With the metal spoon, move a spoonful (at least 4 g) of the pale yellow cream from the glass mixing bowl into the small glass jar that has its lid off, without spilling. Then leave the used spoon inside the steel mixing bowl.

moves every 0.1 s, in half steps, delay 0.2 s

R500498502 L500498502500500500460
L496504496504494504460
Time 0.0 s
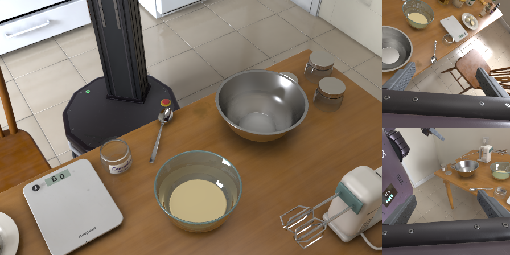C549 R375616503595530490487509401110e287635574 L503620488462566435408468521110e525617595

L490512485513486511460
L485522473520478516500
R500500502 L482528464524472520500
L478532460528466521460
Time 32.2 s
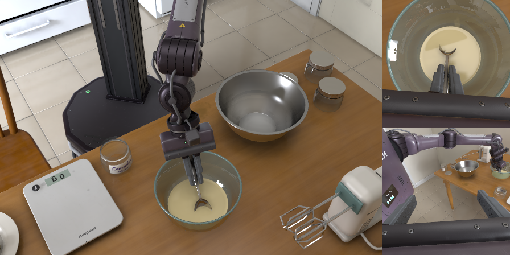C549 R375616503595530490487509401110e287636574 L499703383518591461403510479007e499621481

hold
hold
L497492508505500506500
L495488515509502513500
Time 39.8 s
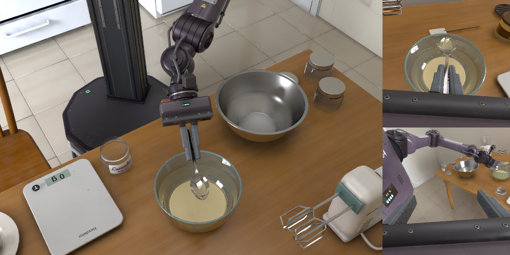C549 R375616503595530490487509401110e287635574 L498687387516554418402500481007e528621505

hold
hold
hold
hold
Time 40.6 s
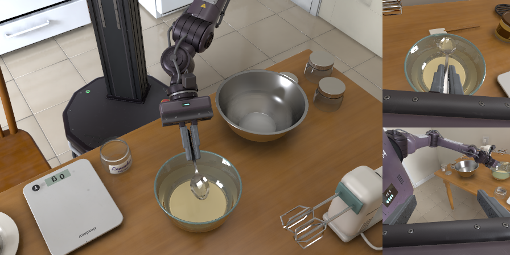C549 R375616503595530490487509401110e287635574 L498687387516554418402500481007e528621505

hold
hold
hold
hold
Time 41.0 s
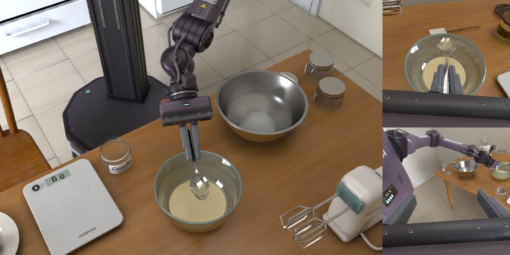C549 R375616503595530490487509401110e287635574 L498687387516554418402500481007e528621505

hold
hold
hold
hold
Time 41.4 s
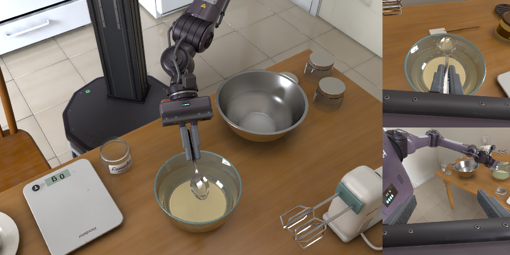C549 R375616503595530490487509401110e287635574 L498687387516554418402500481007e528621505

hold
hold
hold
hold
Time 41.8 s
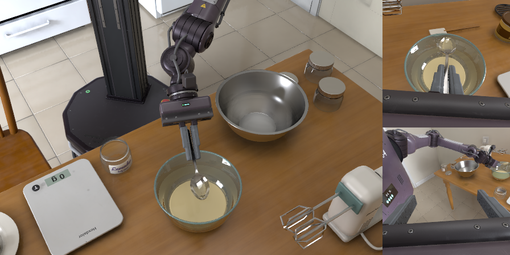C549 R375616503595530490487509401110e287635574 L498687387516554418402500481007e528621505

L496498504496500500500
L493498507490500499500
L487496511484500498500
L478496520481500496500
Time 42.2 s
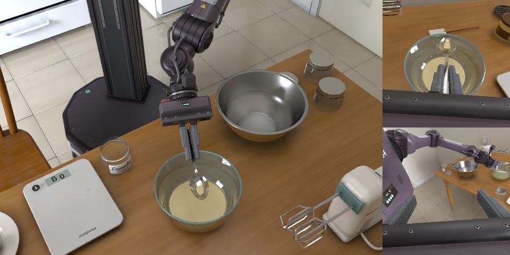C549 R375616503595530490487509401110e287635574 L497687387516552416402500481007e528621506

L461498534480500496500
L442500548480500496500
L426504560483500496500
L416504567488500497500
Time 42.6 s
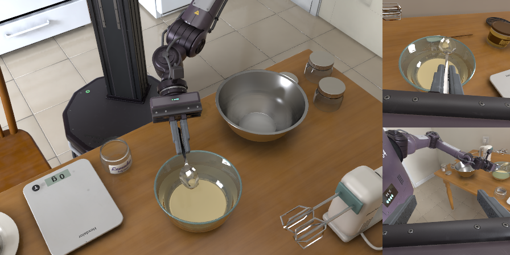C549 R375616503595530490487509401110e287635574 L486687395517537409402500481007e528624507

L412506569
L412508569e469518467
L412510569500500500500
L414512567502500502500
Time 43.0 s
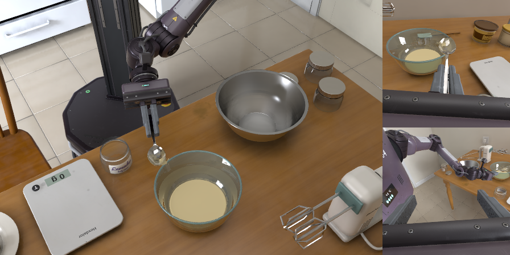C549 R375616503595530490487509401110e287635574 L467689411517534407402500482007e524628503

L420516562506500501500
L429518555508500501500
L442520546512498503500
L456522539514498503500
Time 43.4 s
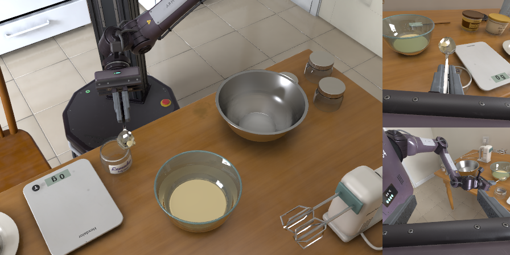C549 R375616503595530490487509401110e287635574 L452692422517538409402500482007e513632493

L473520527514500503500
L487514513510502503500
L499508506506500503500
L500502504502500502500
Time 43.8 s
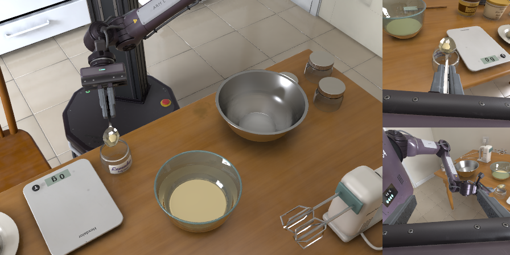C549 R374616503595530490487509401110e287635574 L445697428517548414402501482007e511637494

hold
hold
hold
hold
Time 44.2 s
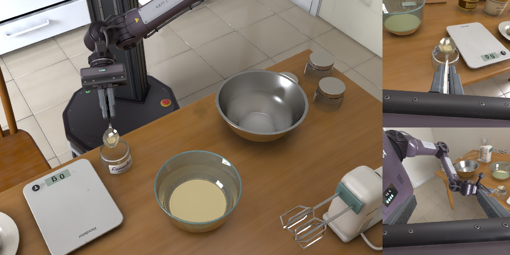C549 R374616503595530490487509401110e287635574 L445697428516549414402500482007e512638496

hold
L502500502
hold
hold
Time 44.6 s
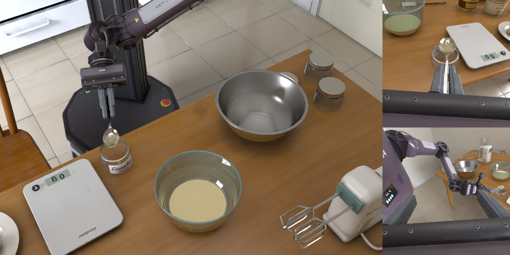C549 R374616503595530490487509401110e287635574 L445697428516549414402500482007e512638496

hold
hold
hold
hold
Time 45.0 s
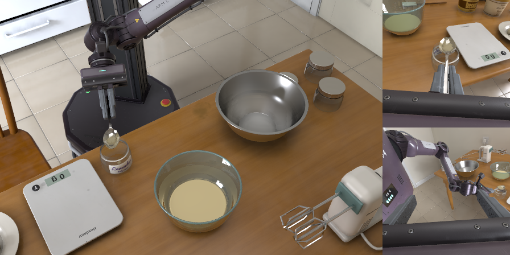C549 R374616503595530490487509401110e287635574 L445698428516549414402500482007e512638496

hold
hold
hold
L498496504508500501500
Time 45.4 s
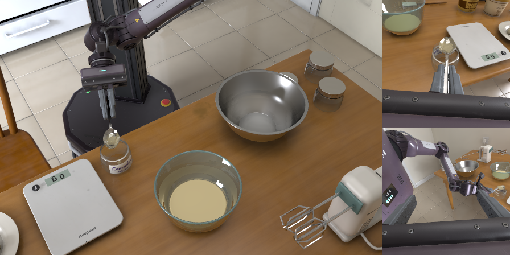C549 R374616503595530490487509401110e287635574 L445698428516549414402500482007e512638496

L496492504517500504500e531536551
L498490504519500504500e526548562
L500488502517502504500e510558563
L502490500517500504500e496566563
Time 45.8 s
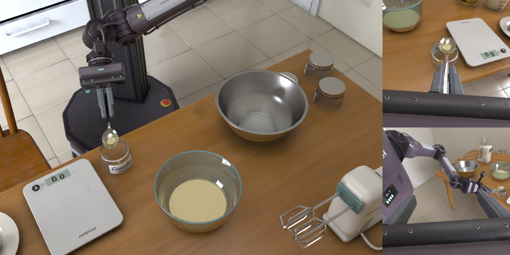C549 R375616504595530490487509401110e287635574 L444696428515559420402500482007e516644504

L502488498516500502500e478572558
L502486498518500502500e456582559
L504484496522500504500e428590559
L507484493527498505500
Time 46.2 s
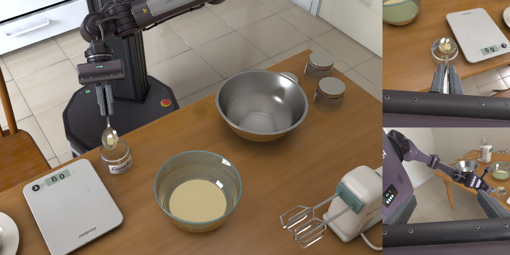C549 R375616503595530490487509401110e287635574 L444694428513570430402500482007e512660518

L509486493529498505500
L509486489535498507500
L507486485541498508500
L504486481545498510500
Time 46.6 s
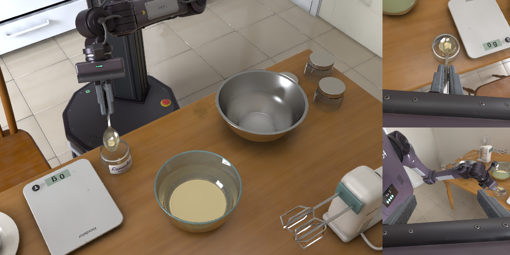C549 R375616504595530490487509401110e287635574 L445692426510584447402500481007e485678527

L504486478547500509500
L504488478545500508500
L506490479541500508500
L506494483531500507500
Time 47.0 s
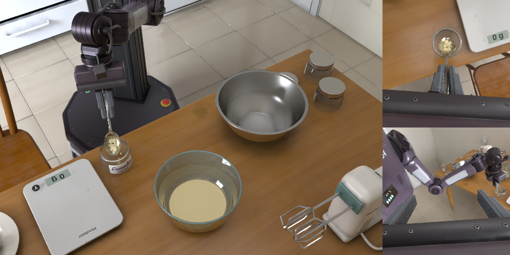C549 R374616503595530490487509401110e287635574 L446690421504598480402500481007e460674513

L505496487520500504500
L503498494512500501500
hold
hold
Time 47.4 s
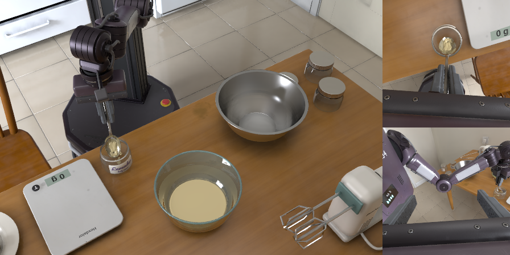C549 R374616503595530490487509401110e287636574 L446690418501600499402500482007e456667503

L502498502
hold
hold
hold
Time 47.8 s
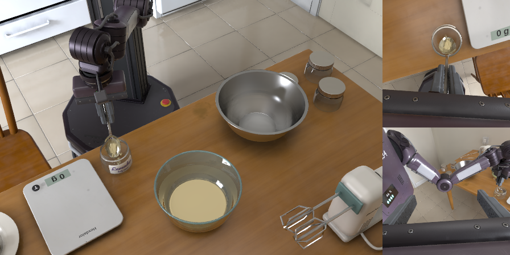C549 R374616504595530490487509401110e287635574 L446690418501600498402500482007e456667503

hold
hold
hold
hold
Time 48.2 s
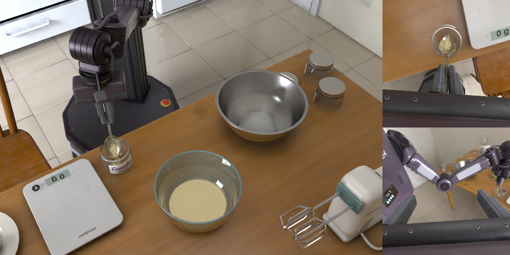C549 R374616503595530490487509401110e287635574 L446690418501600498402500482007e456667503

hold
hold
hold
hold
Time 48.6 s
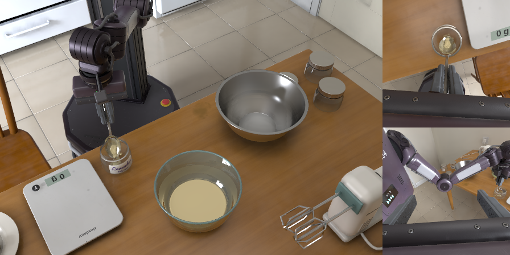C549 R374616503595530490487509401110e287635574 L446690418501600498402500482007e456667503

hold
hold
hold
hold
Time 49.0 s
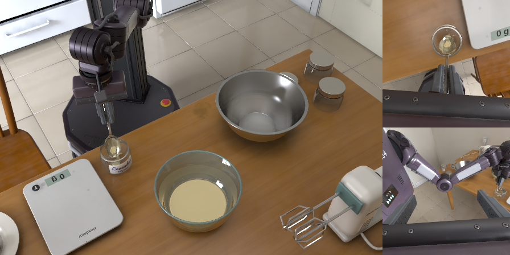C549 R374616503595530490487509401110e287635574 L446690418501600498402500482007e456667503

hold
hold
hold
hold
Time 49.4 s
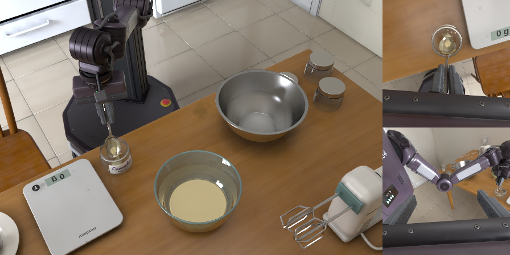C549 R374616503595530490487509401110e287635574 L446690418501600498402500482007e456667503

hold
hold
hold
hold
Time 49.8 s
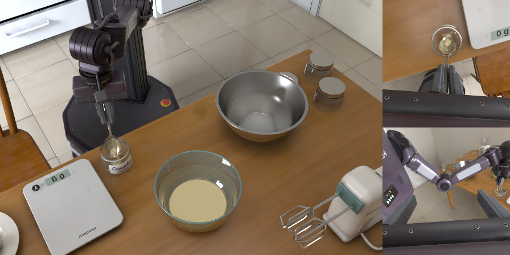C549 R374616503595530490487509401110e287635574 L446690418501600498402500482007e456667503

hold
hold
hold
hold
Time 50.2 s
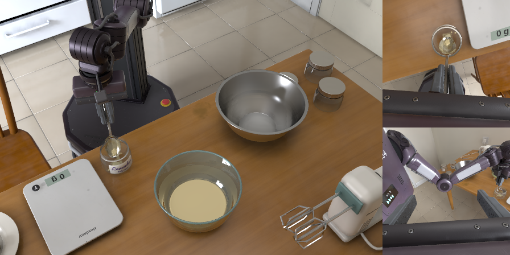C549 R374616503595530490487509401110e287635574 L446690418501600498402500482007e456667503

hold
hold
hold
hold
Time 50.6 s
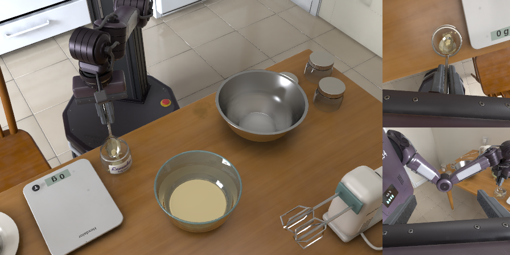C549 R374616503595530490487509401110e287635574 L446690418501600498402500482007e456667503

hold
hold
hold
hold
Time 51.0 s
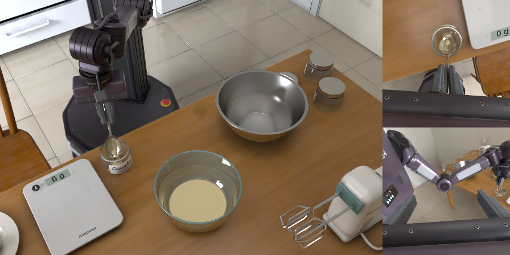C549 R374616503595530490487509401110e287635574 L446690418501600498402500482007e456667503

hold
hold
hold
hold
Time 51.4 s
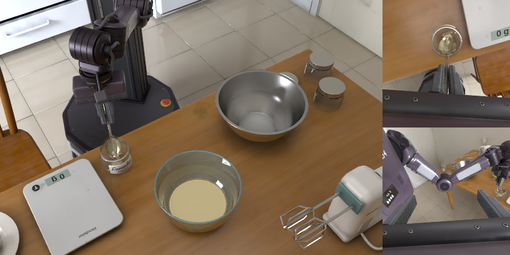C549 R374616503595530490487509401110e287635574 L446690418501600498402500482007e456667503

hold
hold
hold
hold
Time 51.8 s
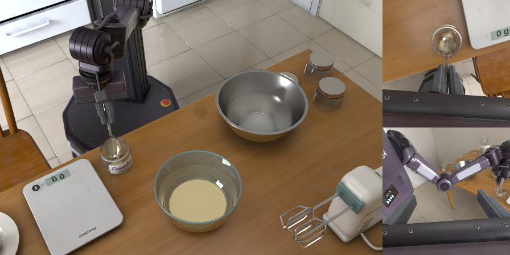C549 R374616503595530490487509401110e287635574 L446690418501600498402500482007e456667503

hold
hold
hold
L502498502498500500500
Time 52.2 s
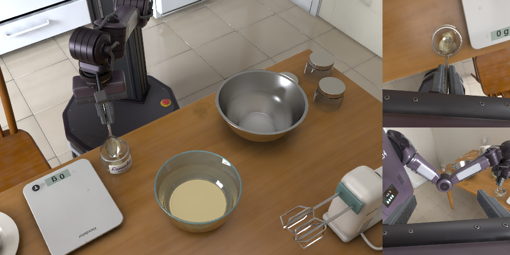C549 R374616503595530490487509401110e287635574 L446690418501600498402500482007e456667503

L501498510488500499500
L500498518476500496500
L498500524461500492500
L499502528449498489500
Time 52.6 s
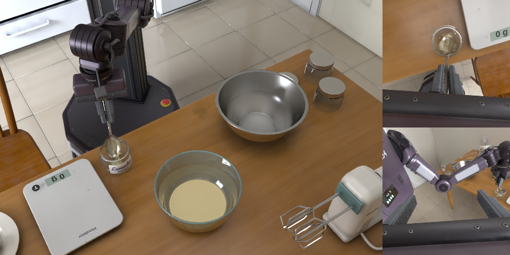C549 R374616503595530490487509401110e287635574 L446690420503599485402500481007e457671508

L499506526447500491500
L498510520451502491500
L498510516455500492500
L497510512465500495500
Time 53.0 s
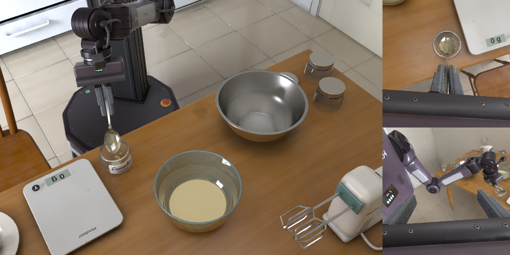C549 R374616504595530490487509401110e287635574 L445691425510587452402501481007e479678525

L499510506474502497500
L498508502476502496500
L496506504476500496500
L499506506478500496500
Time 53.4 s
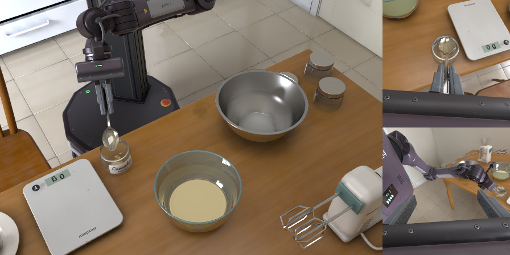C549 R374616503595530490487509401110e287635574 L444693427513571431402500482007e506667522

L500508504480502496500
L502508504481500496500
L502508504484500498500e507438447
L500508504486500497500
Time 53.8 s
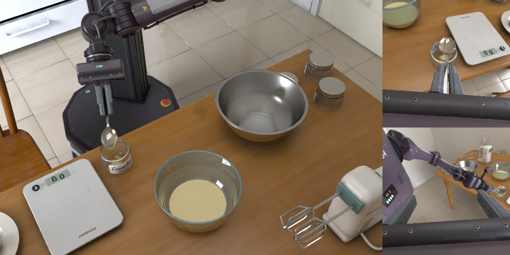C549 R375616503595530490487509401110e287635574 L444694427515560422402500481007e517646507

L501508506485500495500
L502504504481500496500e468446437
L504504502480500496500
L506502499483500496500
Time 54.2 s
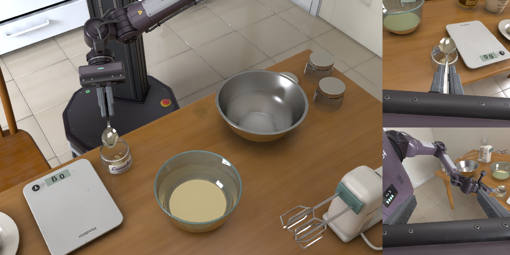C549 R375616503595530490487509401110e287635574 L444696427516550415402499482007e514634495

L504498500492500497500e471484471
L503500506
hold
L502500504
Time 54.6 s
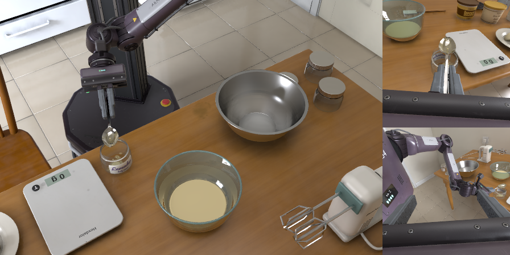C549 R374616503595530490487509401110e287635574 L445696427517543411402500482007e507628488

hold
hold
L508490495496500498500
L519480490
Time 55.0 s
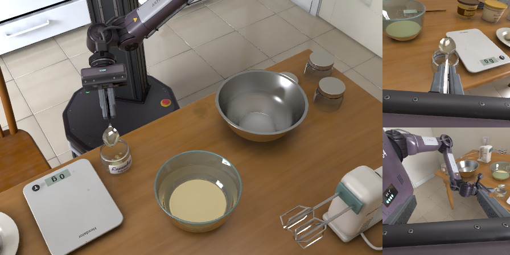C549 R374616503595530490487509401110e287635574 L445696427517543411402500482007e508629488

L528476483496500500500
L540480476496500500500
L547482469
L555484464498500500500
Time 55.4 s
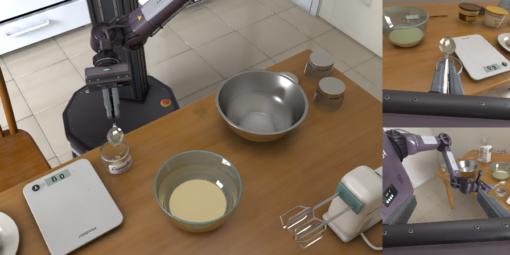C549 R374616503595530490487509401110e287635574 L451692423517540410402500482007e513627491

L562482460
L568482455498500500500
L571484451
L575486448502500500500
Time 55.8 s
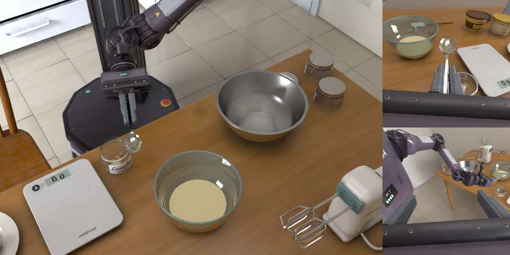C549 R375616503595530490487509401110e287635574 L464689413517539409402500482007e523626501

L577486448504500500500
L575486448506500501500
L575490446510500503500
L573490447514500503500
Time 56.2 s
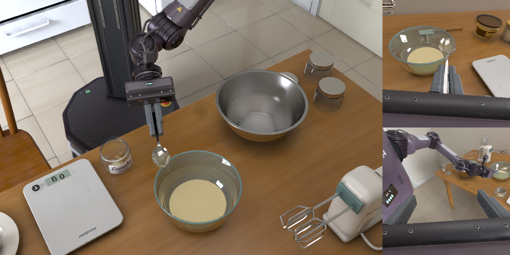C549 R375616503595530490487509401110e287635574 L481686401517542411402500481007e529622508

L566494451524500504500
L554502458537500506500
L534510477543500508500
L513516493545500508500
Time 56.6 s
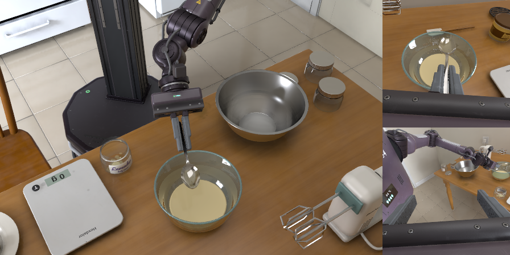C549 R375616503595530490487509401110e287635574 L496685389515558420402500482007e528620506

L504528500549500507500
L500538502555500509500
L498538500549500509500
L500534498539500506500e410488429
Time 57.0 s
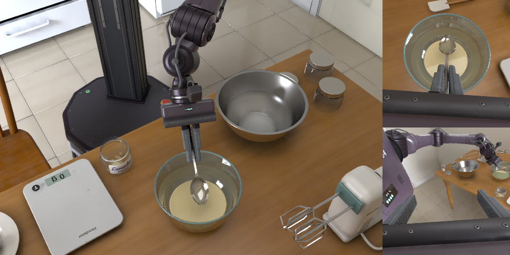C549 R375616503595531490487509401110e287635574 L498692388510584447402500482007e518620494

L504530498530500503500e405484437
L505522491
L505522487
L509518487494498499500
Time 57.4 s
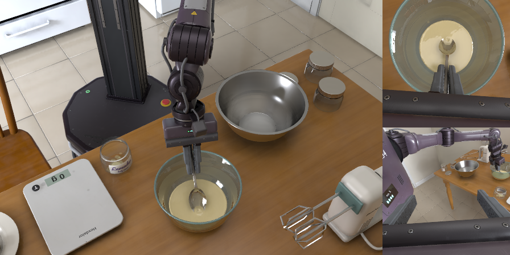C549 R375616503595530490487509401110e287636574 L497699386506594468402500482007e500619481

L507510487488500497500
L505496491478500496500
L503484492467500495500
L503476494463500494500
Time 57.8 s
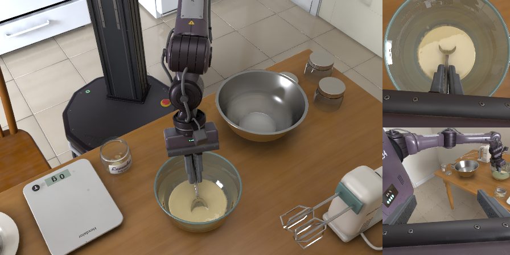C549 R375616503595530490487509401110e287636574 L499701382509589456402500481007e504621484

L501476494463500494500
L499476494463500494500
L500474496459500492500
L498466500451502491500
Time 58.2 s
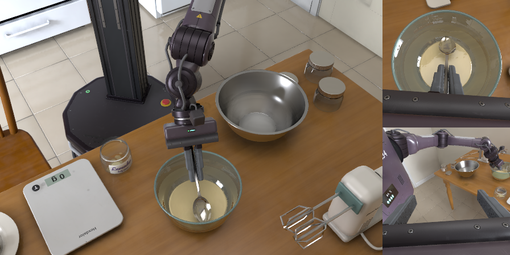C549 R375616504595530490487509401110e287635574 L499697381512575436402500481007e517622494

L499460506443502490500
L498464516453500493500
L496476522478500496500
L496484520498500500500
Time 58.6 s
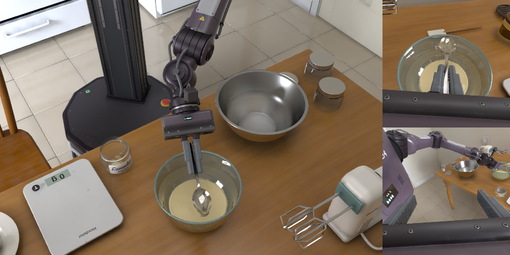C549 R375616503595530490487509401110e287635574 L499690382516546413402500482007e525623503

L496488519510500503500
L496490517514500503500
L497492512514500503500
L499496508510500501500
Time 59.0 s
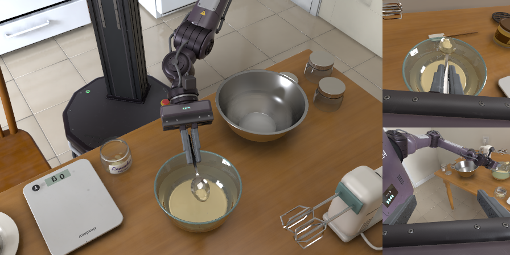C549 R375616503595530490487509401110e287635574 L498687386516550415402500482007e528621505

hold
hold
L500496502500500500500
L500496502
